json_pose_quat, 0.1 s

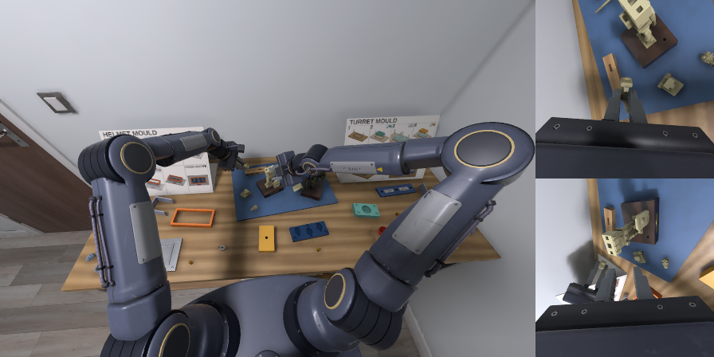R 513 -110 188, 49 43 -76, -78 -17 -60, 27. L 628 10 130, 21 -45 -87, -87 33 -38, 12. Base. Camera 49 -13 743, 62 -10 -78, -15 -99 0
{"right": {"position": [0.513, -0.110, 0.188], "rotation": [0.340, -0.760, 0.548, -0.076], "gripper": 0.027}, "left": {"position": [0.628, 0.010, 0.130], "rotation": [0.035, 0.521, -0.813, 0.256], "gripper": 0.012}, "base": [0.000, 0.000, 0.000]}

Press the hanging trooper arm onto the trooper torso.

{"right": {"position": [0.537, -0.080, 0.220], "rotation": [0.422, -0.707, 0.567, -0.004]}, "left": {"position": [0.607, 0.004, 0.165], "rotation": [0.061, 0.516, -0.774, 0.363], "gripper": 0.000}}
